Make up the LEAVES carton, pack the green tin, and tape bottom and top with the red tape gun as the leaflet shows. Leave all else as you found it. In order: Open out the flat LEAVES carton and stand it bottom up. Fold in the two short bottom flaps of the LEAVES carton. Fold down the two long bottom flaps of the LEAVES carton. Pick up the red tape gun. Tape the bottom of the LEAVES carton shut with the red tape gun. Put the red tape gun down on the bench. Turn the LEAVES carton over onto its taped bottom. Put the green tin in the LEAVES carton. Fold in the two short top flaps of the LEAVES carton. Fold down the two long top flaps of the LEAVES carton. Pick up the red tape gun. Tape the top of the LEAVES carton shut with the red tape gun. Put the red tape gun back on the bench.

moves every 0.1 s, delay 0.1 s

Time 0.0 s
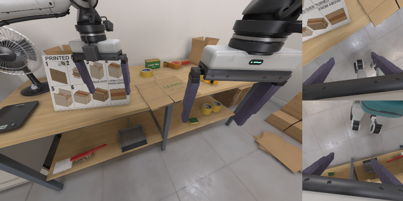C539 R541556293500600500400500506128e609501264 L462559330500600500600500494128e405503282

hold
R500498500 L500498500
R500494500e500494500 L500494500e500494500
R500488500e500487500 L500488500e500487500
R500482500e500482500 L500482500e500482500
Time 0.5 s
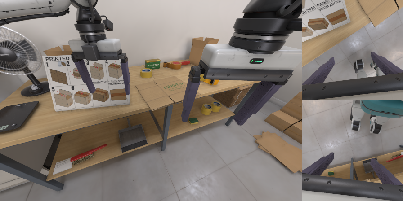C539 R541556293500600500400500506128e609501264 L462558330500600500600500494128e405504282

R500477500e500480500 L500478500e501480500
R500474500e499478500 L500475500e501478500
R500477500e500478500 L500477500e500478500
R500479500e500478500 L500478500e500478500
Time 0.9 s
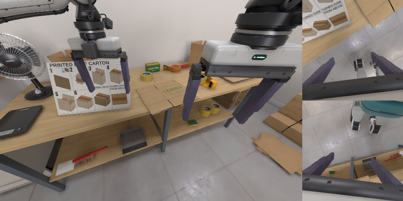C539 R541554293500600500400500506128e609500264 L462557330500600500600500494128e405502282

R500480500e500479500 L500479500e500479500
R500479500e500479500 L500479500e500479500
R500479500e500479500 L500479500e500479500
R500479500e500479500 L500480500e500479500
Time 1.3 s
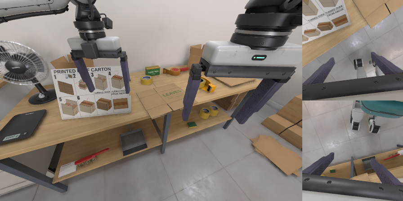C539 R541554293500600500400500506128e609501264 L462557330500600500600500494128e405504282

R500480500e500479500 L500480500e500480500
R500479500e500479500 L500479500e500479500
R500479500e500479500 L500478500e500479500
R500480500e500479500 L500479500e500479500
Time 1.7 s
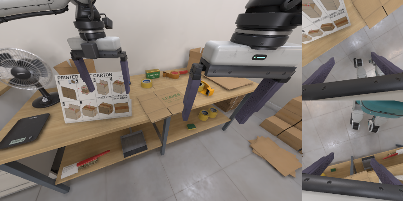C539 R541554293500600500400500506128e609501264 L462557330500600500600500494128e405504282

R500480500e500480500 L500481500e500480500
R500481500e500481500 L500482500e500480500
R500483500e500481500 L500483500e500481500
R500487500e501482501 L500486500e499483501
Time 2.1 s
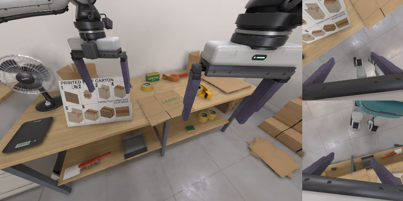C539 R541555293500600500400500506128e609500264 L462557330500600500600500494128e405502282

R500493500e501489501 L500493500e499490501
hold
hold
hold
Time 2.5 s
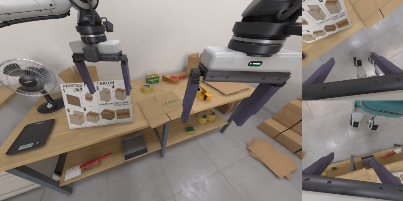C539 R541556293500600500400500506128e609501264 L462559330500600500600500494128e405503282

hold
R500499500
R499502501501501501460 L501502500501498499460
R498507501502502502460 L502508501503495498460
R495517501503504504460 L504518501505489496460
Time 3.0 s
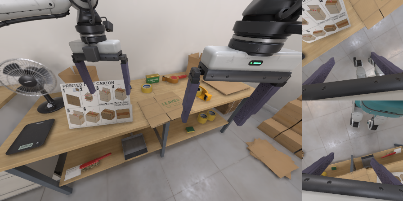C539 R541556293499600501400499507128e610501264 L462559330501600501600499496128e404503282

R491527503506507506500 L506530501507481492460
R487536505507510508460 L507540501508474489465
R482542506507511510464e509514501 L507546500507470486500e474518489
R479545508507511510500 L507549499505467484500e475519489
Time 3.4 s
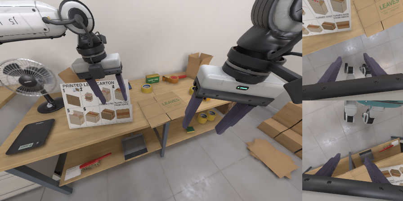C539 R536570295490599510402488518067e614507264 L465574330511598514595485527070e394510278

R477545508506510510500 L506549497502466483500e477522490
R476544507505510509500 L505549495498465482500e481523492
R476543508504510509500 L505547495496465482500
R475542507503509509500 L505544495493465482500
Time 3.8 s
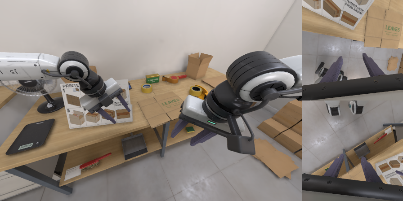C539 R527588298480596520408474530060e613512268 L467593329524594524568466565070e387517275

R476542506502509509500 L505542494491465482500
R477542505501509509500 L505540494489465482500
R477543504501509508500 L506537494487465483500
R479541504501509508500 L506533495485466484500e499519503
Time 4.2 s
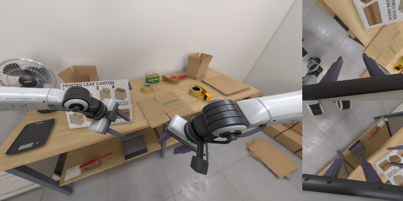C539 R515609300469592526419460543060e606526280 L470614326536589528508467594070e383531275

R481538503501508508500 L507528496485468484500e499517502
R485534502500507507500 L508522496487473487500
R488527500500506505500e492527507 L507515497488478490500
R491519500500504504500 L506510499491484492500
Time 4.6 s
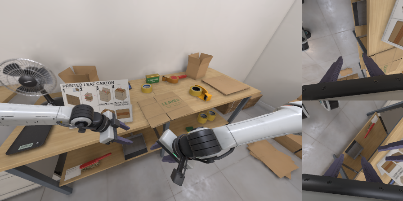C539 R508623301463588530428453551060e603538284 L472625324542587527465487593070e383536276

R495512500500503503500 L504506499494490495500
R498507500 L502503499497494498500
hold
hold
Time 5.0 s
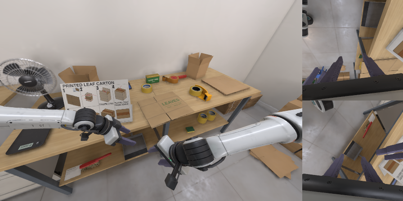C539 R505629301461587531433450554060e602544285 L474628324544586526448500586070e383539277

hold
B500500497
B500500489
B500500477
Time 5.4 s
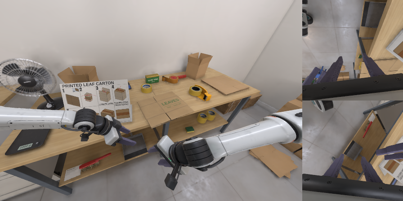C539 R505629301461587531433450554060e601544285 L474628324544586527448500586070e383539276

B500500464
R501500500 L501500500 B500500453
B500500444
L501500500 B500500436
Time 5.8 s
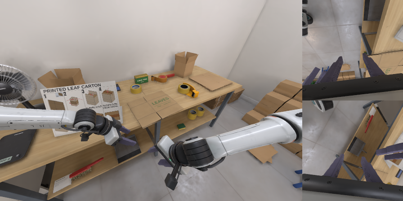C539 R506629301461587531433450554060e602544285 L475628324544586527448500586070e383539277

B500500430
R501500500 B500500427
B500500425
B500500424
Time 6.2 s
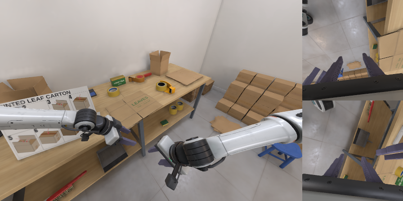C539 R506629301461587531433450554060e600544287 L475628324544586527448500586070e381539273

B500500426
B500500431
B500500438
B500500446
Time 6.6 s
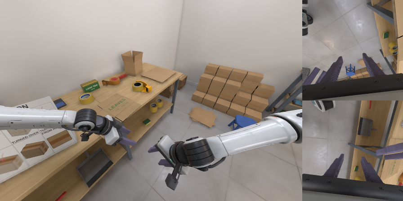C539 R506629301461587531433450554060e600544287 L475628324544586526448500586070e382539274

R499500500 B500500455
B500500466
B500500478
L499500500 B500500490
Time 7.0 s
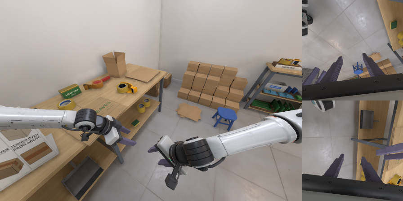C539 R505629301461587531433450554060e601544285 L475628324544586527448500586070e383539276

R499500500 B504500502
L499500500 B513500513
B524500522
B534501531
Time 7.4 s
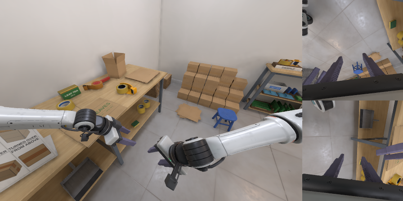C539 R505629301461587532433450554060e602545283 L474628324544586527448499586070e384540277

R499501501 B543502540
L499500500 B550502548
B557503554
B562503558
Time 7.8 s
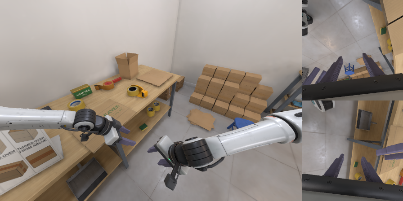C539 R505629301461587531433450554060e603545280 L474628324544586527448500586070e384539276

B565504561
B566504562
L499500500 B565504562
B563503560
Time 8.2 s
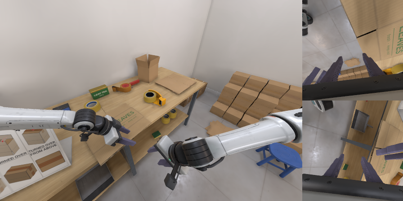C539 R505630301461587531433450554060e601544285 L474628324544586527448500586070e383539276

B560503556
B554503551
B547503545
B539502538
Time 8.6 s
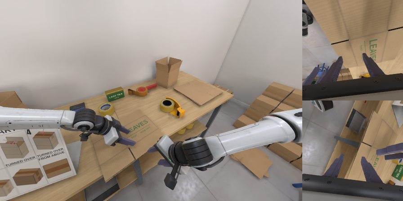C539 R505630301461587531433450555060e603544280 L474628324544586526448500586070e384539275

B530501529
L501500500 B520500519
B509500509
R501499499 L501499499
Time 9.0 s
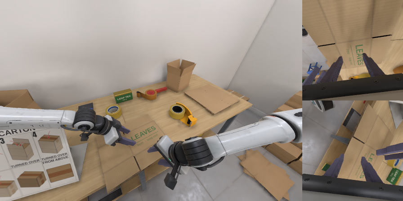C539 R505630301461587531432450555060e602544284 L474628324544586526448500586070e383539276

hold
hold
hold
hold
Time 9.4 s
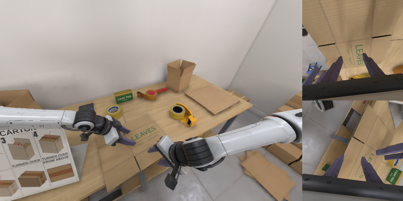C539 R505629301461587531433450554060e602544285 L474628324544586527448500586070e383539276

hold
R500500499 L500500499
R500501498 L499501498
R499501497 L499501497
hold
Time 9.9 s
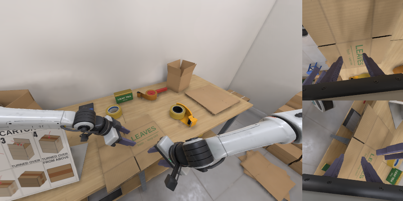C539 R505630300461587531433450554060e602545285 L474628323544586527448500586070e383540276

R500500499 L500500499
hold
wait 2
R501509503 L502509503
R503517506 L505518505
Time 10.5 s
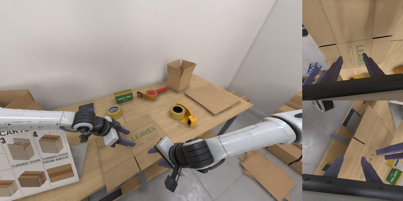C539 R505631301461587531433450554060e602546285 L475630324544586527448500586070e383540277

R504520508 L506522505
R505519509 L506521506
R505519508 L506521506
R504518507 L506520505
